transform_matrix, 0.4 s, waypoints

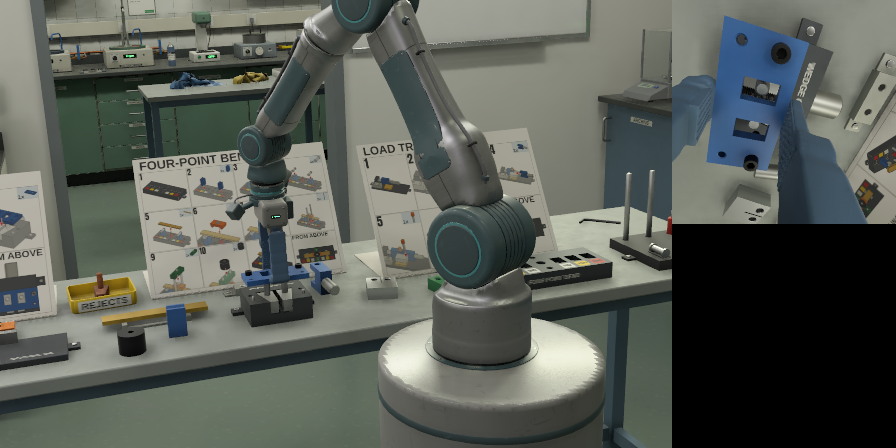R 455 251 91, 8 -1 -100, 100 4 8, 56. Base. Camera -1154 523 637, 93 -23 -28, -25 -97 -4
matrix: -0.044 0.996 0.084 0.455 0.999 0.044 -0.006 0.251 -0.010 0.083 -0.996 0.091; gripper: 0.056
base: 0.000 0.000 0.000

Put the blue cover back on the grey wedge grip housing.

matrix: -0.036 0.996 0.076 0.456 0.999 0.037 -0.011 0.251 -0.014 0.075 -0.997 0.069; gripper: 0.045
